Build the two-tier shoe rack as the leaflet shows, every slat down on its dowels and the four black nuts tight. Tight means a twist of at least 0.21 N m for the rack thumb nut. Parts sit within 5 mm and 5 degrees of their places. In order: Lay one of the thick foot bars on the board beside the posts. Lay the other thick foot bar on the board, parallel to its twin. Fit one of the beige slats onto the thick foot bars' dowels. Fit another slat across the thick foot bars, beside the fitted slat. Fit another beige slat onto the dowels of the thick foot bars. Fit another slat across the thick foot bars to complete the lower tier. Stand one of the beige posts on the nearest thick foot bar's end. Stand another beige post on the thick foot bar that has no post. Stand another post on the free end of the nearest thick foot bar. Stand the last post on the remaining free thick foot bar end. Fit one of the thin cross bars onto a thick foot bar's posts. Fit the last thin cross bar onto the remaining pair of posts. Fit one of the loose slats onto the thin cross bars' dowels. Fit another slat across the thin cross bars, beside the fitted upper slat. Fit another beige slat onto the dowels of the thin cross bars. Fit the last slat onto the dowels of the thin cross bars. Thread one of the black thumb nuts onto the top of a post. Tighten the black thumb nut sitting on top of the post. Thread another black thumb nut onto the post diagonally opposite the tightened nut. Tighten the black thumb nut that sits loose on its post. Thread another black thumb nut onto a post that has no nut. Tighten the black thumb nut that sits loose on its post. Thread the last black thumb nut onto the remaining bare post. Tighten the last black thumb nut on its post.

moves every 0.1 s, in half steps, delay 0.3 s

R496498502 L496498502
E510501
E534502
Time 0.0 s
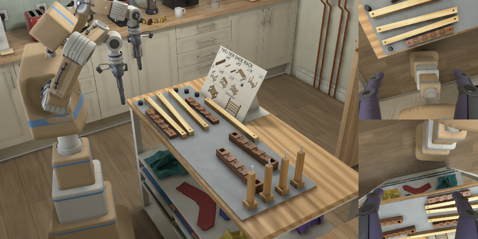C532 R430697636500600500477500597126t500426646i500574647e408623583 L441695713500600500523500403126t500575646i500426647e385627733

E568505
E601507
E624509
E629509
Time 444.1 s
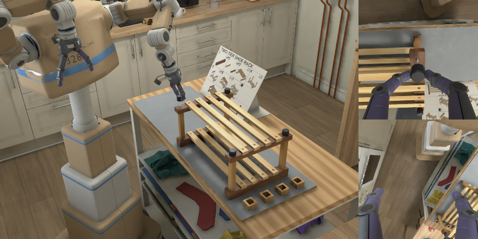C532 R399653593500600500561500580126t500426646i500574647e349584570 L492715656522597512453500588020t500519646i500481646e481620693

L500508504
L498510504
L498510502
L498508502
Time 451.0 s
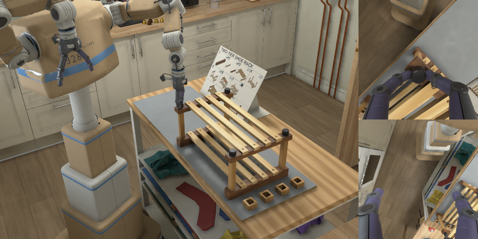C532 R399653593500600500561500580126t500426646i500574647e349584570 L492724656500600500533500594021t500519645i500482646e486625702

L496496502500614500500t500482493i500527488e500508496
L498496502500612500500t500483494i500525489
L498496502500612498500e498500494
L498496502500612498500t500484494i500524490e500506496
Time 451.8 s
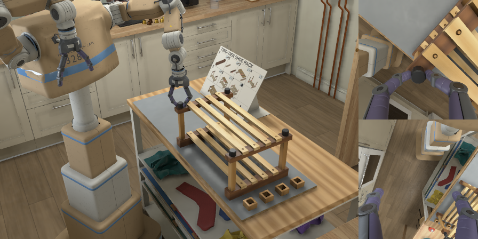C532 R399653593500600500561500580126t500426646i500574647e349584570 L492724656500600500592500460021t500520646i500481646e486625702

L498498502500614500500t500488495i500518493
L498498502500614500500e500504498
L496496502500612500500
L496496502500614500500i500519492e500504498
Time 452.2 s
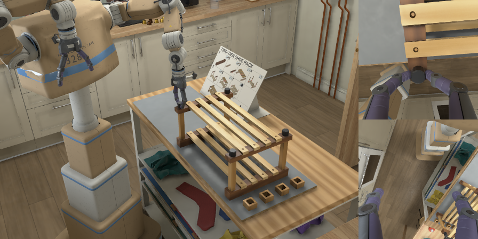C532 R399653593500600500561500580126t500426646i500574647e349584570 L492724656500600500534500406022t500520646i500481646e486625702

L498496502500614500500t500486495i500521492e502508500
L498498502500610500500i500521491
L498498502500612500500e498500496
L498496502500612500500
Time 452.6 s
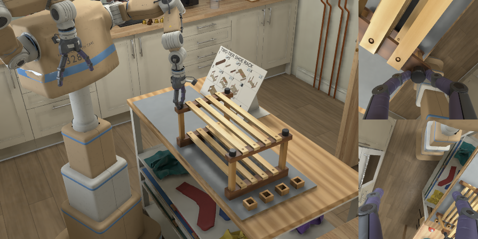C532 R399653593500600500561500580126t500426646i500574647e349584570 L492724656500600500454500411022t500520646i500481646e486624701

L498496502500606500500
L498496500500566500500
L498496500500526500500
hold
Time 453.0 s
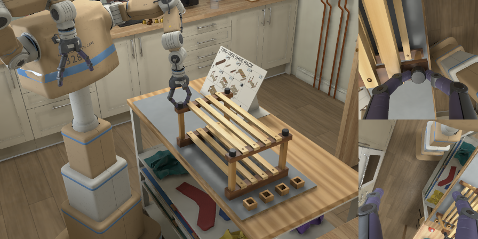C532 R399653593500600500561500580126t500426646i500574647e349584570 L492724656500600501404500472022t500520646i500481646e486624701

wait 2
L496498502
Lt500493498i500511497
Lt500501500i500501500
Lt500502500i500498500
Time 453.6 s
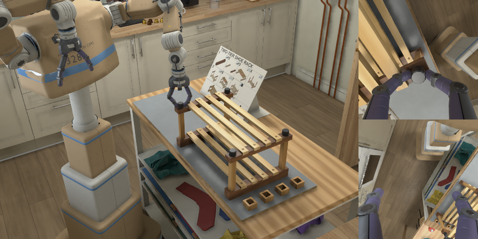C532 R399653593500600500561500580126t500426646i500574647e349584570 L492724656500600500400500492022t500520646i500481646e485623700

Lt500504500i500496500
Lt500504500
Lt500503500
Li500498500
hold
L498496502498476500500
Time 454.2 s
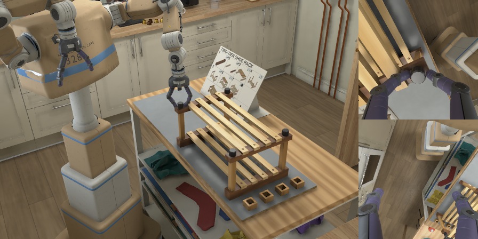C532 R399653593500600500561500580126t500426646i500574647e349584570 L492724656500600500400500492029t500524646i500477647e485623700

L498496502498434500500t500501500i500499500
L498498502500402500500
L498498502500390500500
L498498502500390500500
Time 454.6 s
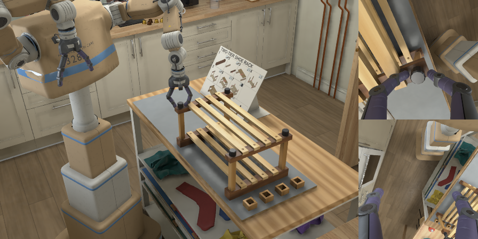C532 R399653593500600500561500580126t500426646i500574647e349584570 L492724655500600500402500480033t500525646i500476647e485623701

L498496502500388500500
L498498502500390500500
L498498502500390500500
L498498502500388500500
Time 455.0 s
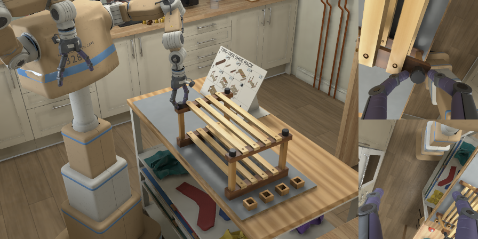C532 R399653593500600500561500580126t500426646i500574647e349584570 L492724655500600500446500416034t500526646i500475647e487627703

L498498502500388500500e500510498
L496498502500388500500
L496496500500390500500e498500494
L498496502500390500500
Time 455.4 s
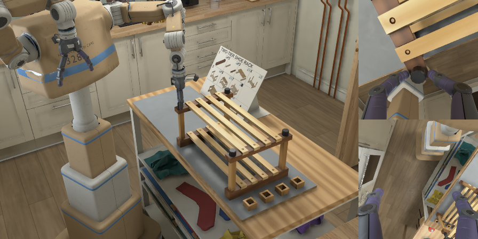C532 R399653593500600500561500580126t500426646i500574647e349584570 L492724656500600500513500401034t500526646i500475647e488632704

L498496502502390500500e498498492
L496498502502388500500e498500492
L498496500500390498500e498498494
L498498502500388500500e500502498
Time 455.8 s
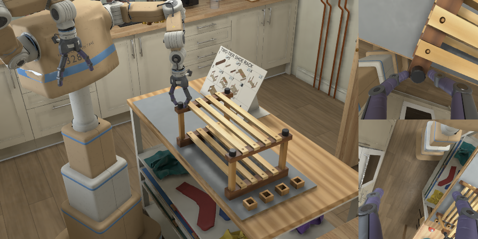C532 R399653593500600500561500580126t500426646i500574647e349584570 L492724656500600500586500449034t500526646i500475647e488632705

L498498502500388500500e500496498
L496498502500390500500
L498498502500390500500e500500498
L498498502500390500500
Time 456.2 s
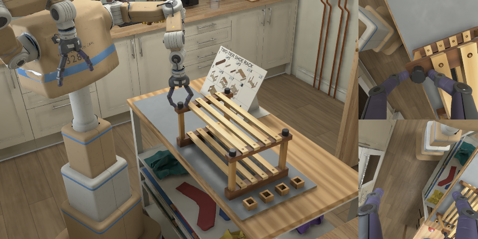C532 R399653593500600500561500580126t500426646i500574647e349584570 L492724655500600500596500527034t500526646i500475647e488632704

L498496502500388500500e498494496
L498498502500390500500
L498496502500390500500e500502498
L496496502500390500500e500500498
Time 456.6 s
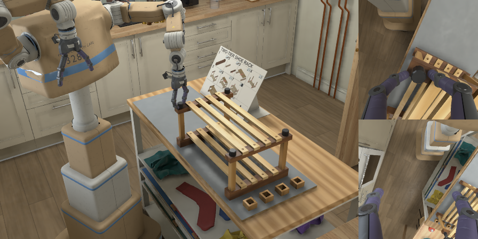C532 R399653593500600500561500580126t500426646i500574647e349584570 L492724655500600500547500588034t500526646i500475647e488632704

L498498502500390498500e498500494
L498498502500388500500e500500498
L498496502498390500500
L498496502500414500500
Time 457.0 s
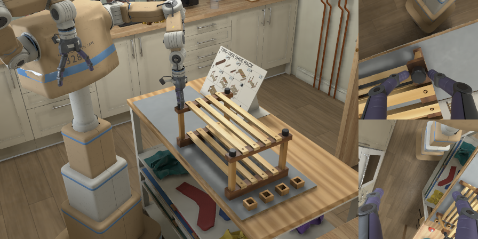C532 R399653593500600500561500580126t500426646i500574647e349584570 L492724655500600500469500595034t500526646i500475647e488632704

L496498502500454500500
hold
hold
L498498502
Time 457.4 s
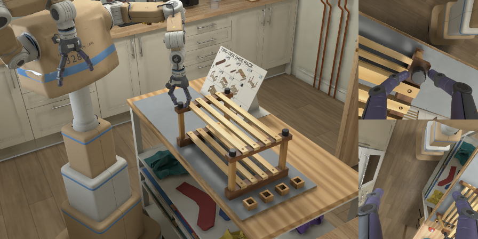C532 R399653593500600500561500580126t500426646i500574647e349584570 L492724655500600500416500554034t500526646i500475647e488634705

Lt500495500i500505500
hold
Li500505500
Lt500497500i500505499
Lt500486495i500521492
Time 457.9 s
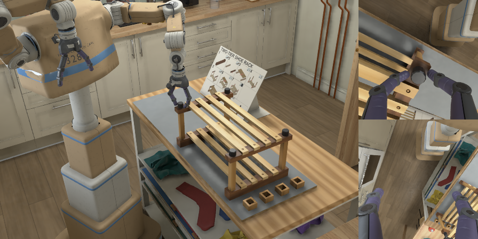C532 R399653593500600500561500580126t500426646i500574647e349584570 L492724656500600500415500553030t500524646i500477647e488634705

Lt500475488i500536481
L498496502500524500500t500474487i500537479
L498496502500566500500t500476489i500534482e496482492
L498496502500598500500t500482493i500526488
L496496502500610500500t500488496i500518493
L496496502500610500500t500486495i500521492
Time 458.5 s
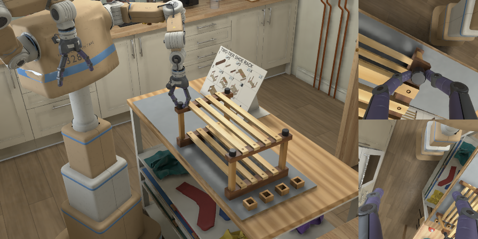C532 R399653593500600500561500580126t500426646i500574647e349584570 L492724655500600500419500558021t500519645i500482646e488634705

L498496502500608500500t500484494i500523490
L498496502500610500500t500482493i500525489e492478486
L498496502500610500500t500481492i500527488
L498496502500612500500t500482493i500526489
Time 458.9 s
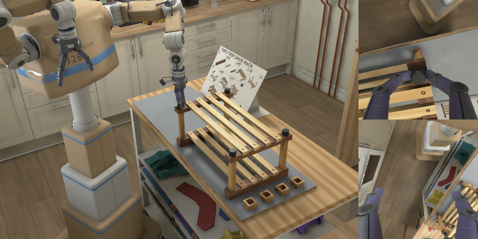C532 R399653593500600500561500580126t500426646i500574647e349584570 L492724656500600500479500598022t500520646i500481646e488630704

L498496502500612500500t500483493i500525489e496494492
L498496502500610500500i500524490
L498496502500612500500t500484494i500523490e498502494
L496496502500612500500
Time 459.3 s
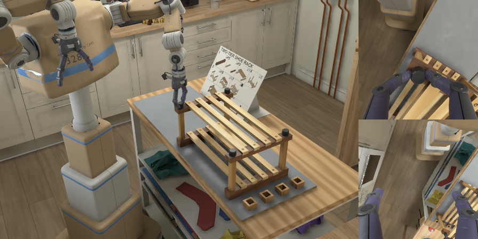C532 R399653593500600500561500580126t500426646i500574647e349584570 L492724656500600500556500583021t500520645i500482646e486626702

L496498502500612500500t500485494e500504498
L496496500500612500500
L498496500500612500500i500522491e500504498
L498496500500612500500e502506502
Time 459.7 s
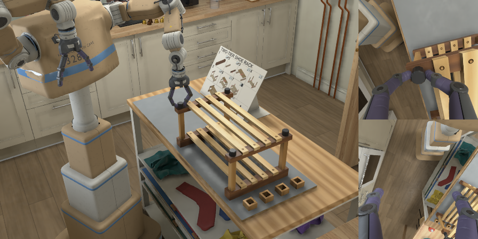C532 R399653593500600500561500580126t500426646i500574647e349584570 L492724656500600500596500527021t500520645i500481646e486625702

L496496502500610500500
L496496502500610500500e500502498
L496498502500610500500
L496498500498610500500e500504498
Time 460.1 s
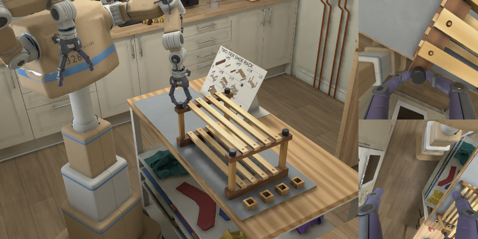C532 R399653593500600500561500580126t500426646i500574647e349584570 L492724656500600500581500441021t500520645i500481646e486625702

L496496500498612500500e500504498
L498496502500612500500e500504498
L498496502500610500500
L496498502500610500500e498502494
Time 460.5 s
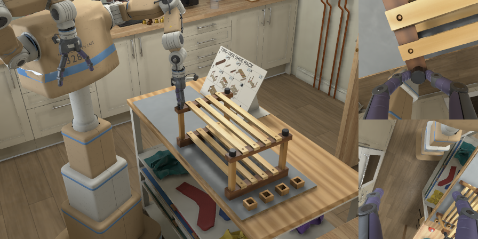C532 R399653593500600500561500580126t500426646i500574647e349584570 L492725656500600500514500401021t500520645i500481646e486625702

L496498502500608500500e500508496
L498496502500612500500
L498496502500612500500
L498496502500586500500
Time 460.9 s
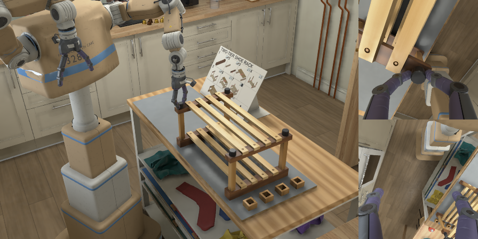C532 R399653593500600500561500580126t500426646i500574647e349584570 L492725656500600500439500421021t500520645i500481646e486625702

L498496502500544500500
hold
hold
Lt500488496i500517494
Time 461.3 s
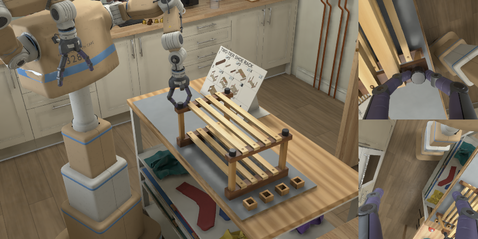C532 R399653593500600500561500580126t500426646i500574647e349584570 L492725656500600501401500483021t500520645i500481646e485623701

Lt500496499i500506498
Lt500501500i500499500
Lt500503500i500497500
Lt500504500i500496500
hold
Li500497500
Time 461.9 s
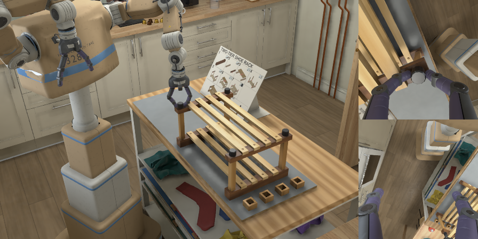C532 R399653593500600500561500580126t500426646i500574647e349584570 L492724656500600500401500489025t500521646i500480647e485623700

Lt500501500
L496498502500492500500
L496498502498456500500t500501500i500499500
L498498502498416500500
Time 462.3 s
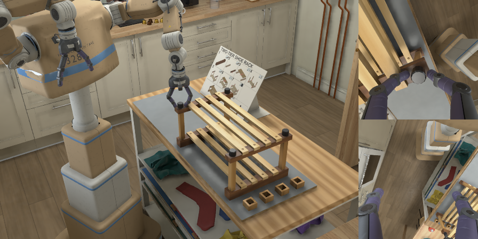C532 R399653593500600500561500580126t500426646i500574647e349584570 L492724656500600500401500489032t500525646i500476647e485623700

L500498502500394500500
L498498502500392500500
L498498502500388500500
L496498502500388500500
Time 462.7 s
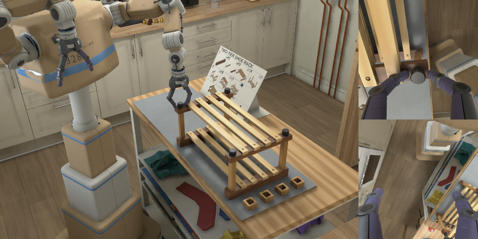C532 R399653593500600500561500580126t500426646i500574647e349584570 L492724656500600500413500451033t500526646i500475647e486624702

L498496500500390500500
L498496502500388500500
L498498502502390500500
L496498502502390500500e498508492
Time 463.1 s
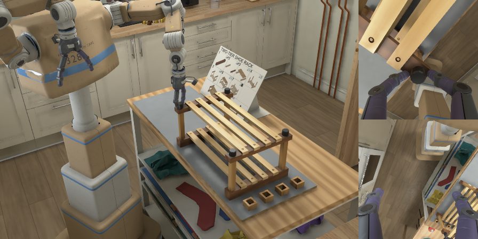C532 R399653593500600500561500580126t500426646i500574647e349584570 L492725656500600500475500403034t500526646i500475646e488629704

L496498502500390498500
L498496502500392498500e498494496
L498496502500388500500
L496496500500390500500e498496494
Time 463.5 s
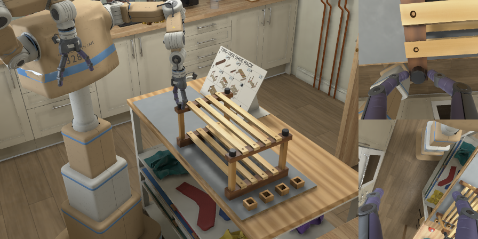C532 R399653593500600500561500580126t500426646i500574647e349584570 L492725656500600500552500415034t500526646i500475646e488633704

L496498502500390500500
L498496502500388500500e498500494
L498498502500392500500
L498496502500390500500e500496498
